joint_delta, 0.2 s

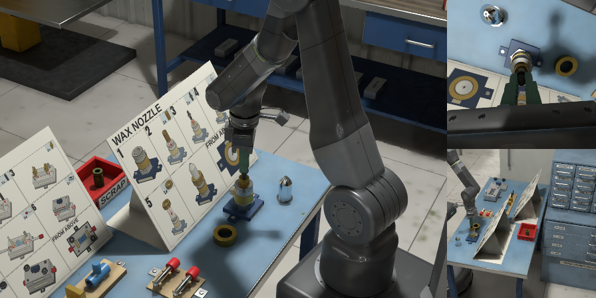R joints 4 31 109 0 40 -37, 425 -93 135, 0 0 -100, -54 84 0, 11. Torso joints 494. Base. Camera -357 892 1083, 53 -62 -58, -76 -65 -1

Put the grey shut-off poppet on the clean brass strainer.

R500520504500475500489
